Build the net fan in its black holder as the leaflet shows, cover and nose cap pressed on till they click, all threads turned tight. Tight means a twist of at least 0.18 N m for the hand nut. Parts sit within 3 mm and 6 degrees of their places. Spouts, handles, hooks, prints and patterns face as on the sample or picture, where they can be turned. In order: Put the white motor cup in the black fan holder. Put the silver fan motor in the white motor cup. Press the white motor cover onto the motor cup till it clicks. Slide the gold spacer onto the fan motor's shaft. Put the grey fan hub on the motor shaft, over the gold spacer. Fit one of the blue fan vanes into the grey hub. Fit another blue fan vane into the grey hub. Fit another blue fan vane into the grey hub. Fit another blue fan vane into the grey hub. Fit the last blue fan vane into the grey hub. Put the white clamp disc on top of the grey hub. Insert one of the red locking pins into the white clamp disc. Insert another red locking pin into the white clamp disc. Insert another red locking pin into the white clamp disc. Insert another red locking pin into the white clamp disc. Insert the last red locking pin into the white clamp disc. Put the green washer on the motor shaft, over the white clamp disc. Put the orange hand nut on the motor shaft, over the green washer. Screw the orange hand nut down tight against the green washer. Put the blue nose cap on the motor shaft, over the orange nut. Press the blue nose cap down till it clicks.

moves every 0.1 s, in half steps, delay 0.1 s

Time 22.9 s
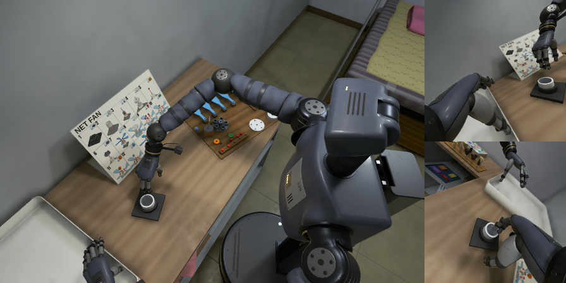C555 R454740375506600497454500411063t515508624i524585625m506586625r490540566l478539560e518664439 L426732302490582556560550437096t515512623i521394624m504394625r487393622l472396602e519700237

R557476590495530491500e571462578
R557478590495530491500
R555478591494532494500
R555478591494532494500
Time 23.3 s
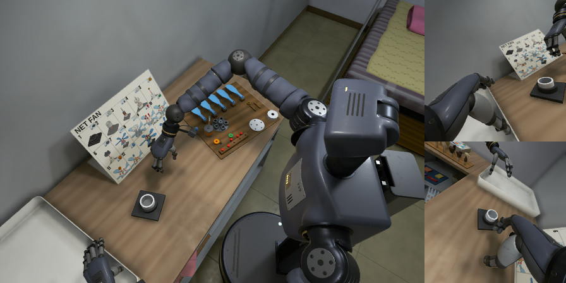C555 R466735394510599491435500424063t515508624i524586625m506586625r490540566l478539560e533656456 L426732302490582556560550438096t515512623i521394624m504394625r487393622l472396602e519700237

R557480590494530494500
R559480589494530494500
R560480590494530494500
R560480590494530494500
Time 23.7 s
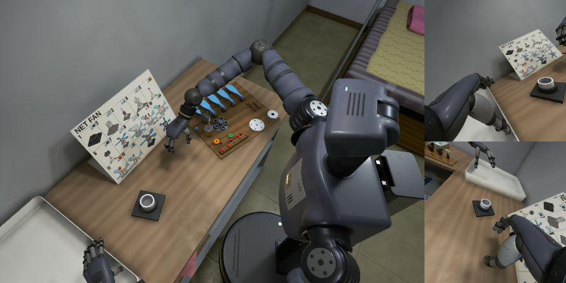C555 R479730413511598484419499441063t515508624i524586625m506586625r490540566l478539560e554653469 L426732302490582556560550438096t515512623i521394624m504394625r487393622l472396602e519700237

R559478589493530495500
R559480589493530495500
R562482590493530495500
R561486588493530495500
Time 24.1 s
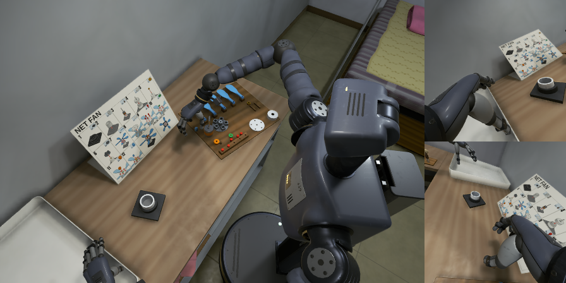C555 R491726432510597477408500461063t515508624i524586625m506586625r490540566l478539560e578657476 L426732302490582556560550438096t515512623i521394624m504394625r488393622l472396602e519700237

R560490586494528497500
R556496579495522498500
R549502567496516497500
R535512549499508498500
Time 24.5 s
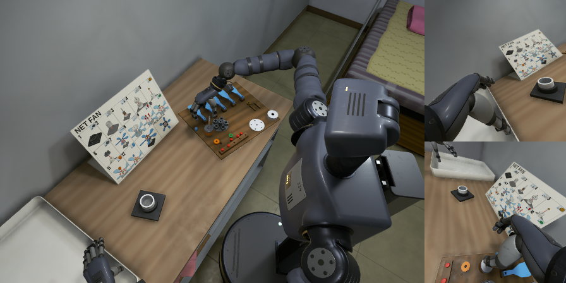C555 R503724449506595470402500479063t515508624i524586625m506586625r490540566l478539560e599663476 L426732302490582556560550438096t515512623i521394624m504394625r487393622l472396602e519700237

R521520532500504500500
R511520517
hold
hold
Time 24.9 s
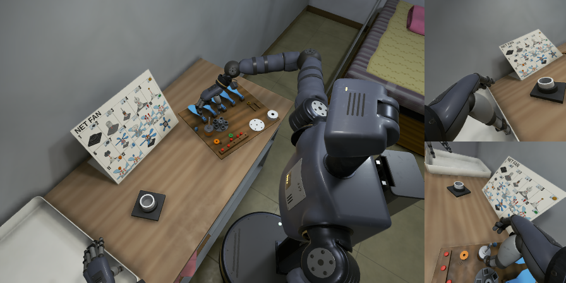C555 R508728455505595470402500482063t515508624i524586625m506586625r490540566l478539560e606665474 L426732302490582556560550438096t515512623i521394624m504394625r487393622l472396602e519700237

hold
R500500500
R500502500
R500516500
R500532500
R500550500
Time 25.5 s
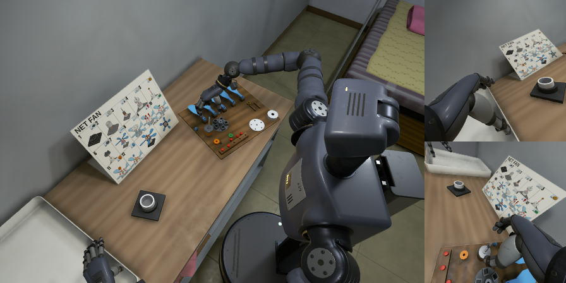C555 R508728455505595470402500482063t515508624i524586625m506586625r490540566l478539560e605665474 L426732302490582556560550438096t515512623i521394624m504394625r487393622l472396602e519700237

R500560500
R500570500e464484510
R501572502e457486509
R500568500e458492507
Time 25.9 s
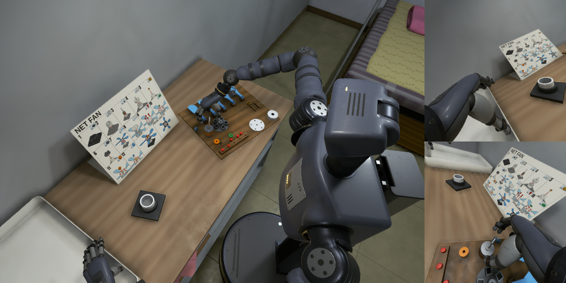C555 R508741455506595470402500482063t515508624i524586625m506586625r490540566l478539560e600663476 L426732302490582556560550437096t515512623i521394624m504394625r487393622l472396602e519700237

R500556500
R500540500
R502526499
R500512500
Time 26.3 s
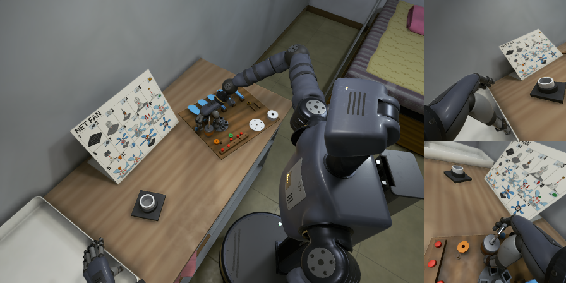C555 R508753455506595470402500482063t515508624i524586625m506586625r490540566l478539560e592662476 L426732302490582556560550438096t515512623i521394624m504394625r487393622l472396602e519700237

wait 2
R500500500
hold
Rt500504500i500496500m500496500
Rt500505500i500495500m500495500
Ri500495500m500495500
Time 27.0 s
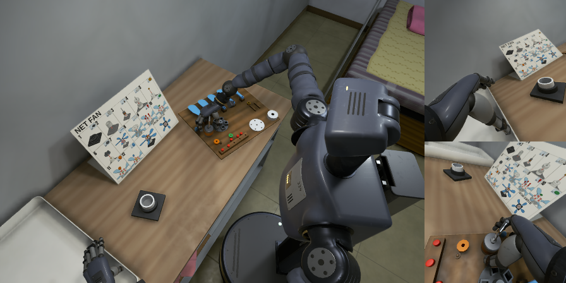C555 R508755455505595470402500482063t515508624i524586625m506586625r490540566l478539560e591662477 L426732302490582556560550438096t515512623i521394624m504394625r487393622l472396602e519700237

Rt500504500i500495500m500495500
Rt500504500i500495500m500495500
Rt500504500i500495500m500495500
Rt500504500i500495500m500495500
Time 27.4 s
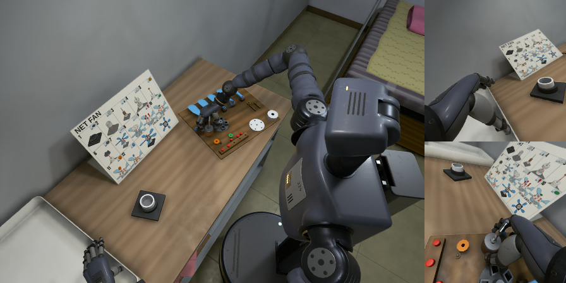C555 R508755455506595470402500482049t515514624i524578625m506578625r490540566l478539560e591662477 L426732302490582556560550438096t515512623i521394624m504394625r487393622l472396602e519700237

Rt500504500i500495500m500495500
Rt500504500i500501500m500495500
Rt500501500i500499500m500499500
Rt501512498i499494499m500495498r500500499l501501499
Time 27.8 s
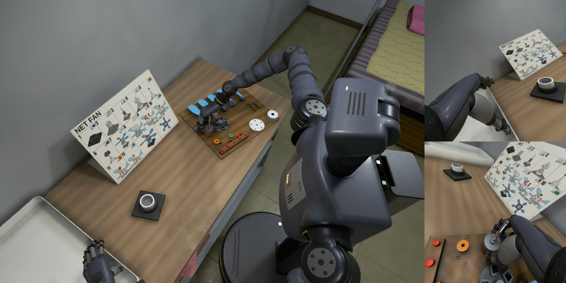C555 R507755455505595470402500482042t515517625i524575626m506573626r490540566l478539560e591662477 L426732302490582556560550438096t515512623i521394624m504394625r487393622l472396602e519700237

Rt501524494i499487497m500489496r500500497l501500497
Rt502532491i499484497m500485495l501500497
Ri499485497r500500497
Rt503531491i498483497m499484495r500500497l501500497
Ri498483496
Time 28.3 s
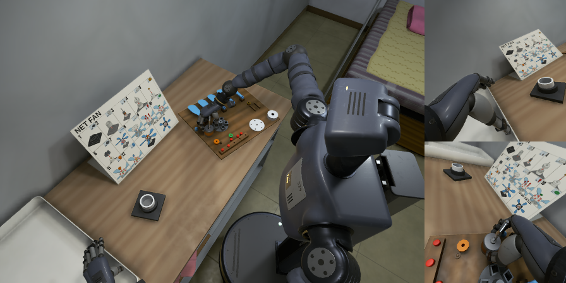C555 R508755455506595470402500482038t515520624i524573625m506572625r490540563l479539557e591662476 L426732302490582556560550438096t515512623i521394624m504394625r487393622l472396602e519700237

Rr500500497l500500498
R500498500t503532490m500485495r500501497l500500498
R499486498
R496470493500498500500
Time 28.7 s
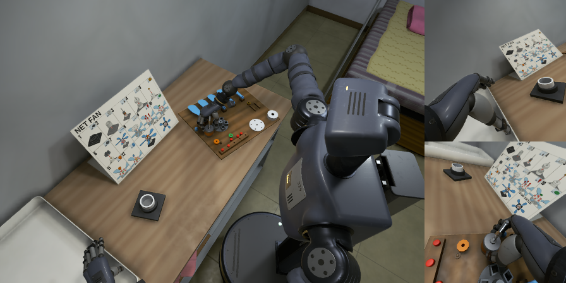C555 R508755455506595470402500482038t515519624i525573626m505571625r490540559l479539554e591662476 L426732302490582556560550438096t515512623i521394624m504394625r487393622l472396602e519700237

R485460476500496500500i497484496r500501498l500501499
R471458459500492500500
R454462440500486500500
R445468427500482500500r499501499l500501499
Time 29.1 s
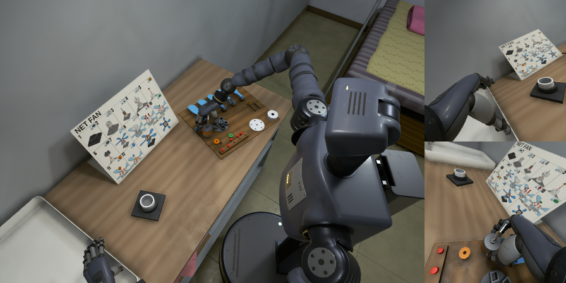C555 R506749452506595470402500480038t515519624i524573626m506571625r490541557l479540552e592662476 L426732302490582556560550437096t515512623i521394624m504394625r488393622l472396602e519700237

R439474417499480498500
R439478412500478500500
R439480412498478501500
R441482411498478501500
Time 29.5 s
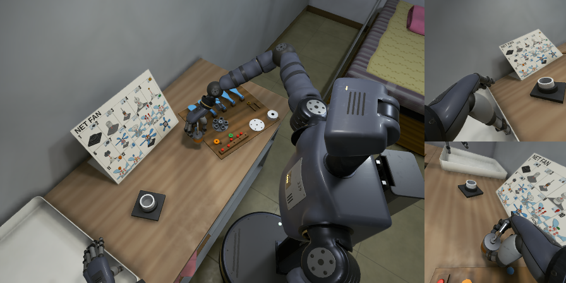C555 R492743434511595471406501465038t515519624i524573626m505571625r490542556l478541551e577661476 L426732302490582556560550437096t515512623i521394624m504394625r488393622l472396602e519700237

R438484410500478500500
R440486410500478500500
R440484410500478500500e409494465
R441484411500478500500e408496456
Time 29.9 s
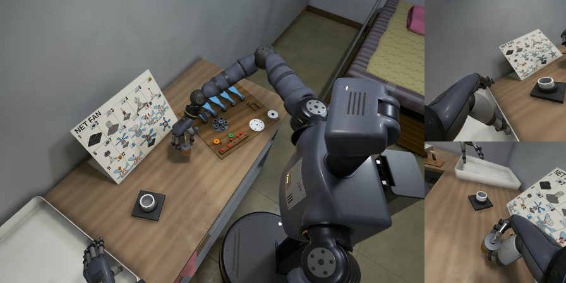C555 R481740418515595473412501452038t515519624i524573626m505571625r490542556l478541551e558661471 L426732302490582556560550437096t515512623i521394624m504394625r488393622l472396602e519700237

R441484411501478502500e413498451
R442484409499478503500
R442484409498478501500
R443486410500480500500
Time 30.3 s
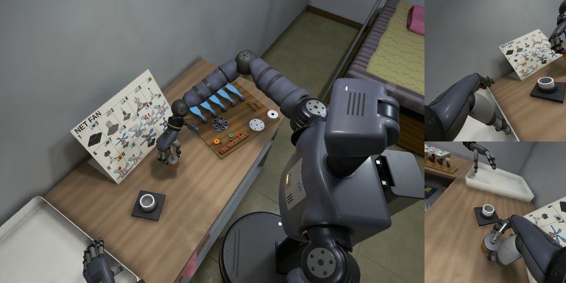C555 R469737399520595476422501438038t515519624i524573626m505571625r490542556l478541551e538661461 L426732302490582556560550438096t515512623i521394624m504394625r488393622l472396602e519700237

R443488410501480502500e424508425
R444490408500478500500e428510416
R445494409500480500500e430516408
R447500415500482500500
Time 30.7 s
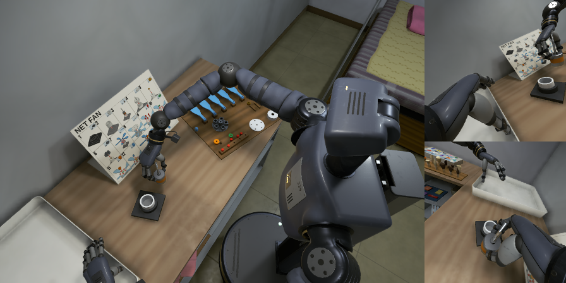C555 R455734377524595480434501425038t515519624i524573626m505571625r490542556l478541551e522664445 L426732302490582556560550437096t515512623i521394624m504394625r487393622l472396602e519700237

R454508427499488503500
R465518444499494503500
R479528468
R492528489
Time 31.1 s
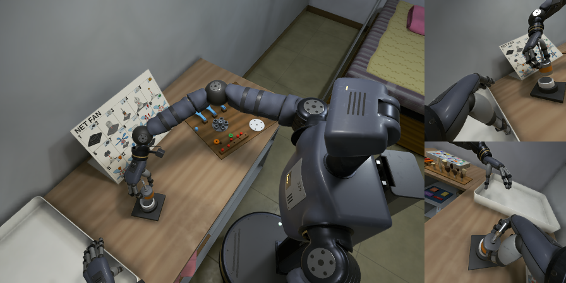C555 R446736362526595482441500419038t515520624i524573626m505571625r490542556l478541551e512669427 L426732302490582556560550438096t515512623i521394624m504394625r488393622l472396602e519700237

R499518498
hold
hold
hold
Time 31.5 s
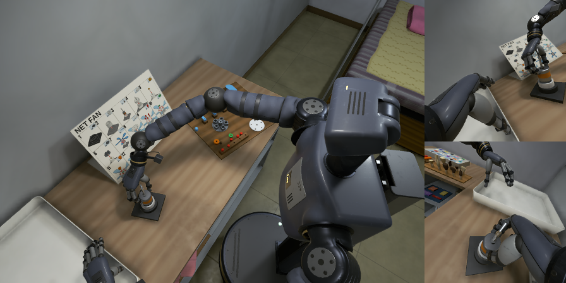C555 R444741359525595482442500419038t515520624i524573626m505571625r490542556l478541551e511673423 L426732302490582556560550437096t515512623i521394624m504394625r488393622l472396602e519700237

hold
R499502503501500502500
R501506502
R500506500i497483495r500501499l500501500
R500504500
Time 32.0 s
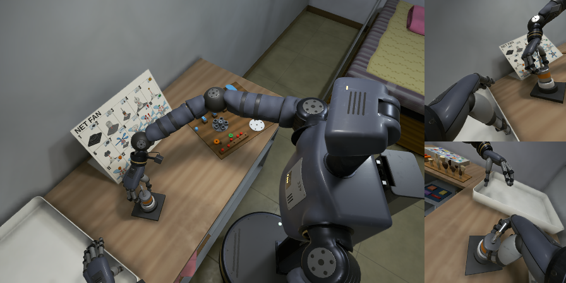C555 R444742359525595482442500419038t515520624i524573626m505571625r490542556l478541551e511673424 L426732302490582556560550438096t515512623i521394624m504394625r487393622l472396602e519700237

R500504500
R502506499
R500506500
R500506500
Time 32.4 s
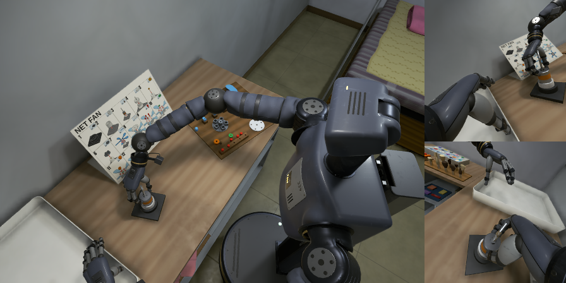C555 R444743359525595482442500419038t515519624i523573625m505571625r490543556l478542551e511674423 L426732302490582556560550438096t515512623i521394624m504394625r487393622l472396602e519700237

hold
R502500499
hold
hold
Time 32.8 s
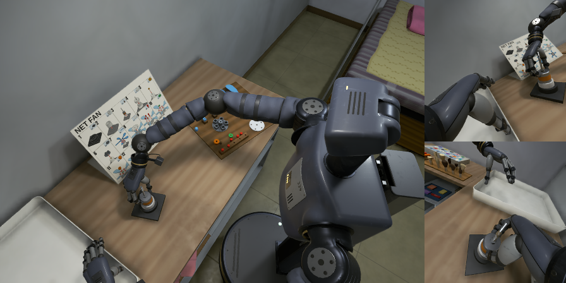C555 R444744359525595482442500419038t515519624i523573625m505571625r490543556l478542551e511675423 L426732302490582556560550438096t515512623i521394624m504394625r487393622l472396602e519700237

R501514502
R500528500
R502532499e499514489
R500524500
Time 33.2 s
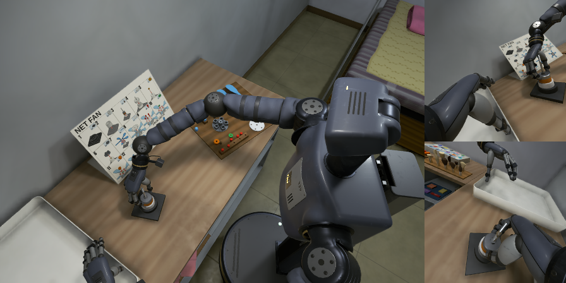C555 R444747359525595482442500419038t515519624i523573625m505571625r490543556l478542551e511677422 L426732302490582556560550438096t515512623i521394624m504394625r487393622l472396602e519700237

R501514502
hold
hold
hold
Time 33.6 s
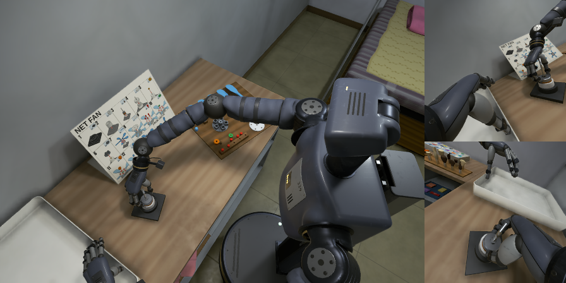C555 R444751359524595482442500419038t515519624i523573625m505571625r490543556l478542551e511678421 L426732302490582556560550438096t515512623i521394624m504394625r487393622l472396602e519700237

Rt502524494i499487497m501489497
Rt500508499i500495499m500496499
Rt500499500i500501500m500501500
Rt500498500i499502500m500502500
R500500500t500498500i499504500m500503500
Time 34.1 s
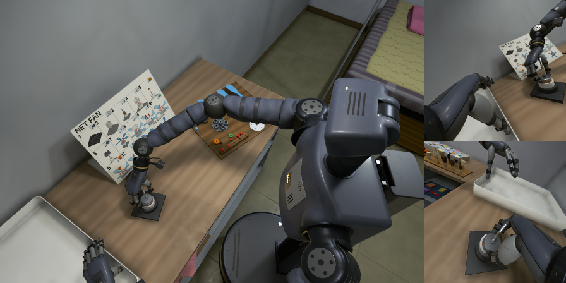C555 R444751359524595482442500419041t515518625i524574625m505572625r490543556l478542551e511678421 L426732302490582556560550438096t515512623i521394624m504394625r488393622l472396602e519700237

Rt500497500i500504500m500504500
Rt500490500i500511500m500512500r500498504l501498503
Ri501508500r500499504l500499503
Rt500494500r500498507l501498505
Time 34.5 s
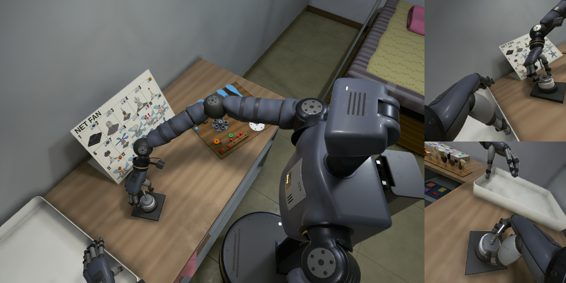C555 R444751359524595482442500419052t515513625i523581625m506579625r490542557l478541552e511678421 L426732302490582556560550438096t515512623i521394624m504394625r487393622l472396602e519700237

Rt500499500r500500504
Rm501501500r500500503l500500502
Rr500500502l500500502
Rr500500502
